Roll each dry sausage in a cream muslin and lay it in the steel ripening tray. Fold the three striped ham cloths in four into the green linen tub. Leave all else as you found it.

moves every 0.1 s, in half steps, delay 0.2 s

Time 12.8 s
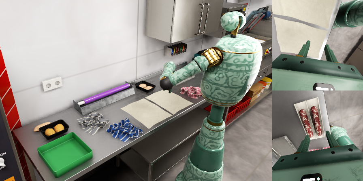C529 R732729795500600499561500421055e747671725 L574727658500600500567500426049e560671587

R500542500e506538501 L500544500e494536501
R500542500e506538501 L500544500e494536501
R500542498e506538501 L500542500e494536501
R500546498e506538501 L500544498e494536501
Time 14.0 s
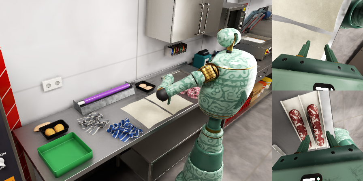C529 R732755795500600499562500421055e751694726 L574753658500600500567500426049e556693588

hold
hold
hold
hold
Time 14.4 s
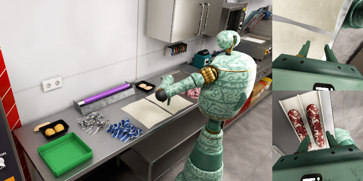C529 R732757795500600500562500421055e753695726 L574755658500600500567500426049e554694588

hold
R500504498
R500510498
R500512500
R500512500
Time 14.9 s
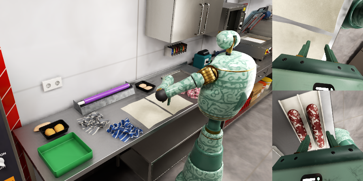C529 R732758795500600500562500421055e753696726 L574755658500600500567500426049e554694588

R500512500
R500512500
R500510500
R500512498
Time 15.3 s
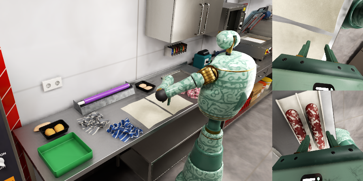C529 R732761795500600499562500421055e752697726 L574755658500600500567500426049e554694588

R500512500502500498500
R500512500
R500510500
R500512498
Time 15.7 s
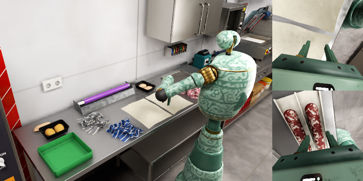C529 R732763796500600500562500421055e751698726 L574755658500600500567500426049e554694588

R500512500
R500512500
R500510500
R500510500
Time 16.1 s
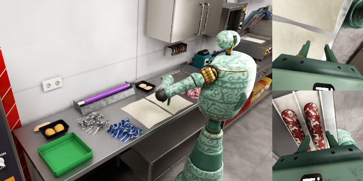C529 R732766796500600500561500421055e750699726 L574755658500600500567500426049e554694588

R500510500
R500512500
R500512500
R500512500
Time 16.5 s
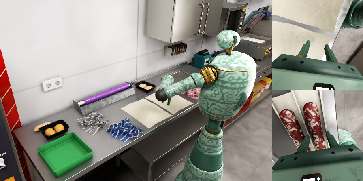C529 R732768796500600500561500421055e749700726 L574755658500600500567500426049e554694588

R500510498
R500510500
R500512500
R498512500
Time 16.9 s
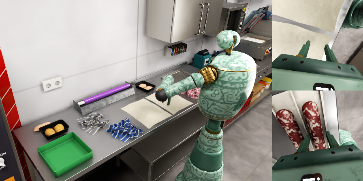C529 R732771796500600500561500421055e748701726 L574755658500600500567500426049e554694588

R498510500
R500510498
R500500500
hold
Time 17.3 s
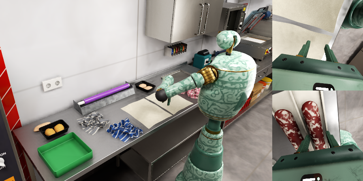C529 R732772796500600501561500421055e746701726 L574755658500600500567500426049e554694588

hold
hold
hold
hold
R500498498
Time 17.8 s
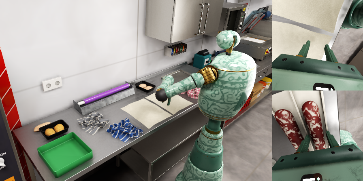C529 R732772796500600501561500421055e747701726 L574755658500600500567500426049e554694588

R500496498500500500497
hold
R500498500500500500497
hold
R500500500500500500497
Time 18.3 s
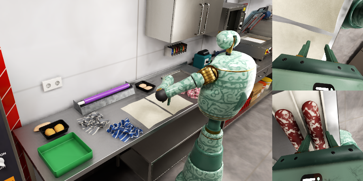C529 R732771796500600501561500421049e747701726 L574755658500600500567500426049e554694588

hold
R500500498500500500497
hold
R500498500500500500497
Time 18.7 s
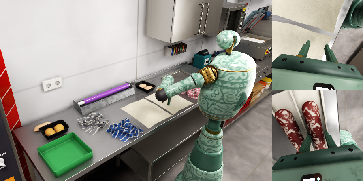C529 R732771796500600501561500421046e747701726 L574755658500600500567500426049e554694588

R500498500
R500500500500500500497
hold
R500500498500500500497
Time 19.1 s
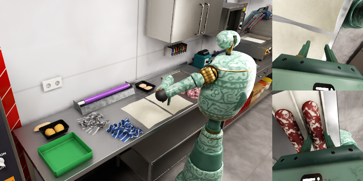C529 R732771796500600501561500421037e747701726 L574755658500600500567500426049e554694588

hold
hold
R500500500
R500500500500500500497
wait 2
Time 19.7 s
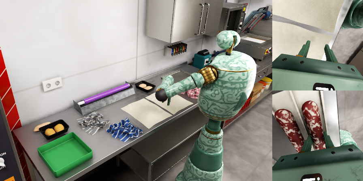C529 R732771796500600500561500421037e747701726 L574755658500600500567500426049e554694588

R498474498
R495450497500500500497
R493436496
R491438494
R488450491498500502500
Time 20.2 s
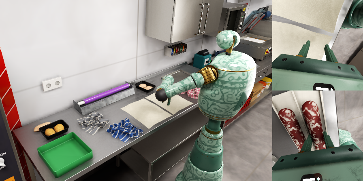C529 R731768796500600501561500421037e750700726 L574755658500600500567500426049e554694588

R484466488
R481478486
R477482481
R468484475
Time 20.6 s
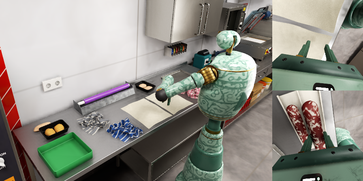C529 R729758794500600500561500421037e754696726 L574755658500600500567500426049e554694588

R465486472
R458488467500498500500
R453488462
R446488456e503504495
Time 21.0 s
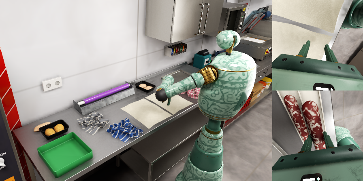C529 R722754789500600500562500421037e756694725 L574755658500600500567500426049e554694588

R442488453
R439488450
R433488447
R430490444500498500500
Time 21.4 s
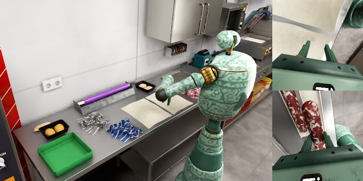C529 R712752781500600500562500422037e757695724 L574755658500600500567500426049e554694588

R426492442e481516504
R424492441500498502500e473522504
R423492439498498502500
R425494439
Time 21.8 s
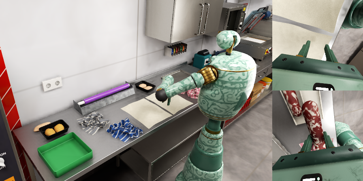C529 R698751769501600501563500422037e755696725 L574755658500600500567500426049e554694588

R425494439
R426496442e453528509
R428496444500498500500
R431496447
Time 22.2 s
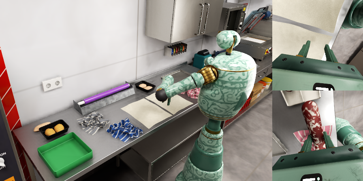C529 R682750757500600500563500423037e747700727 L574755658500600500567500426049e554694588

R433496449500498502500
R433498449
R433498449e439524499
R431500447500498500500
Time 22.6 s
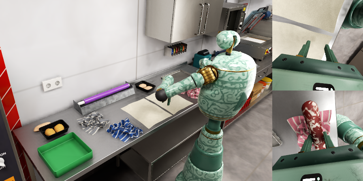C529 R667750746500600500564500423037e737705729 L574755658500600500567500426049e554694588

R428502446
R429502448
R427502448e428518491
R427504448500498502500e426520484
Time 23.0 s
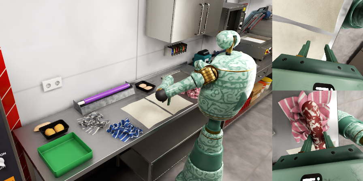C529 R653750735500600500565500424037e723710729 L574755658500600500567500426049e554694588

R429506448e428518483
R431506449e430512481
R433506451e431510477
R436508454e434510474
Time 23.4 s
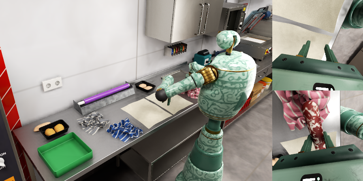C529 R638752725500600500565500424037e708713726 L574755658500600500567500426049e554694588

R438510454500498500500e437510470
R442510457
R444510458
R449510461
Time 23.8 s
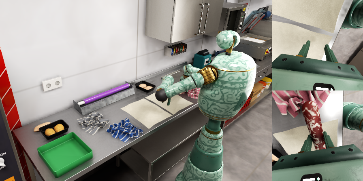C529 R624754715500600500566500424037e694715721 L574755658500600500567500426049e554694588

R452512463
R456512464500498502500
R462514467
R467514471
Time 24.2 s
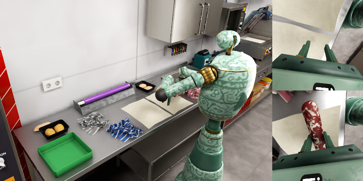C529 R613757707500600500566500425037e683716715 L574755658500600500567500426049e554694588

R471514473
R474520476
R478528479
R481540482
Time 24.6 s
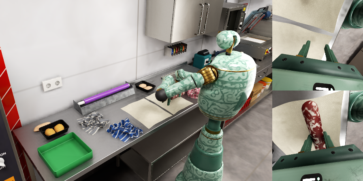C529 R605760701500600500567500425037e676716709 L574755658500600500567500426049e554694588

R485544485
R491530492
hold
hold
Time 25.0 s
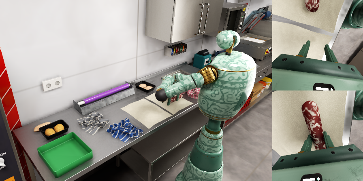C529 R601767697500600500567500425037e673716705 L574755658500600500567500426049e554694588

hold
hold
hold
R502500498
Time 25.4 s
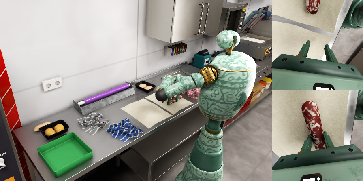C529 R601769697500600500567500425037e672716704 L574755658500600500567500426049e554694588

R502504498
R500508500
R500508500
R500506498
R502506498
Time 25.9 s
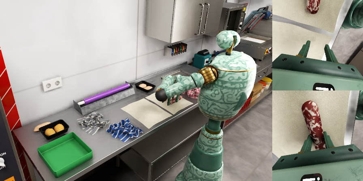C529 R601771697500600500567500425037e673716704 L574755658500600500567500426049e554694588

R502506500
R500508500
R500508500
R500508498
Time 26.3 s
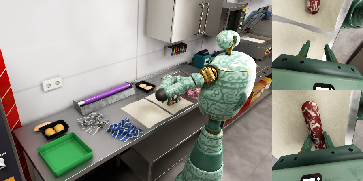C529 R601773697500600500567500425037e673717704 L574755658500600500567500426049e554694588

R502506500
R500506498
R500506500
hold
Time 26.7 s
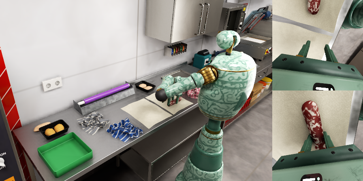C529 R601775697500600500567500425037e673717703 L574755658500600500567500426049e554694588

R500498500
R502498500
hold
hold
hold
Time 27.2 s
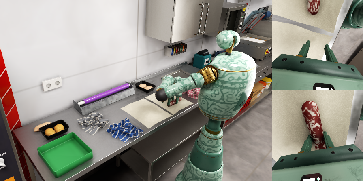C529 R601775696500600500567500425037e673717703 L574755658500600500567500426049e554694588

hold
R500498500500500500505
R500500500
R500500500500500498510
hold
R500498498
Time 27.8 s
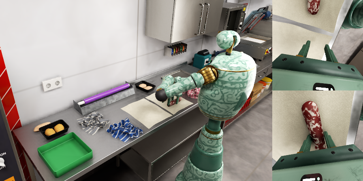C529 R601775697500600500567500425042e673717703 L574755658500600500567500426049e554694588

hold
hold
hold
R502480500 L509504504500500500497
R502460500500498502500 L517510508
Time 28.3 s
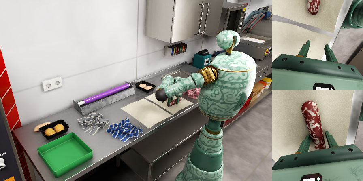C529 R601775696501600500567500425051e672717703 L574755658500600500567500426049e554694588

R502448502 L525512509
R504450503 L526510512500500500496
R504462503 L530510512
R506472501500500500497 L532510513
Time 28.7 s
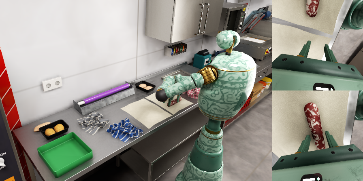C529 R601769697500600500567500426051e673716704 L577757659500600500567500426046e555696590

R516484501 L536508514
R531490500500500500497 L538508514500500500496
R549496500 L538508514
R560496498 L538508514
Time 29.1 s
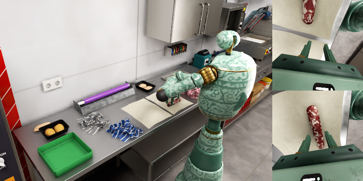C529 R602762697499600500567500426048e674716706 L582759662500600500567500426042e557698595

R567498500 L534508511
R568498498500500500495 L531510509500500500496
R560498494 L525514505
R552500495500500498497 L522516505
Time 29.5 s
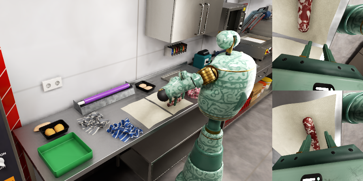C529 R614761697499600500567501426045e684719710 L591761665500600500567500426038e559701600

R540510494 L518522502
R530520494500500498497 L516526501
R524532493e530518484 L512530501
R522540494 L510530500500500500497
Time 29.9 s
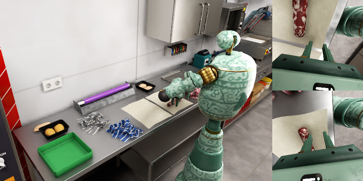C529 R624761696499600501567501426037e694721713 L595764666500600500567500426034e561704602

R518546493 L509530498
R513544495 L509528498
R507528497 L504518499
R502510498500500502497
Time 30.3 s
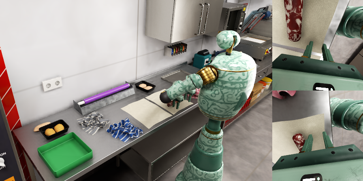C529 R629768695500600501567501426034e699724710 L597770666500600500567500426031e564707602

hold
hold
hold
hold
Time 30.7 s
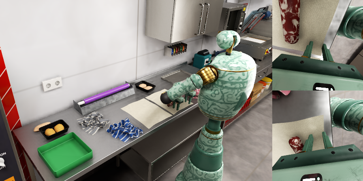C529 R630773694499600500567501426031e701725709 L598773666500600500567500426031e565708602

R500502500 L498502500
R500508502 L498508502
R498514502 L497514504
R498518502 L497516504
R498514502 L497514504
R500508500 L500508502
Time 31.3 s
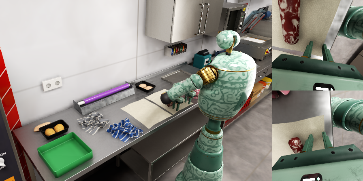C529 R630774695499600500567501426031e701725708 L598774666500600500567500426031e566709602

R500504500 L500504500
R500506500 L500504500
R500504500 L500504500
R500506498 L502504500
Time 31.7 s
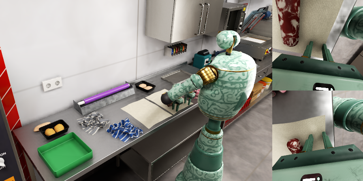C529 R629777695499600500567501426031e701726708 L597777667500600500567500426031e566710602

L500506498
L500506498
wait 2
R500504500500500500496 L500504500500500500496
R500504502
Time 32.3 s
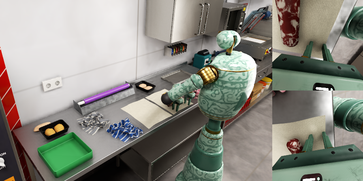C529 R629777695499600500567501426031e700726708 L597777667500600500567500426031e567710602

R497504504500502500496 L498504502500500500493
R497504505 L497504504
R497504505500500500495 L495504503500500500497
L495504503
